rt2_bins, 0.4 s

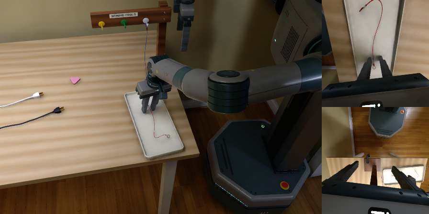R 513 -100 227, 0 0 -100, 0 100 0, 128. L 654 98 20, 13 -11 -99, 92 38 8, 29. Camera 713 943 987, -9 -66 -75, -100 7 5

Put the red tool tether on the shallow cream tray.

0 128 128 128 128 128 128 0 124 137 158 128 129 128 163
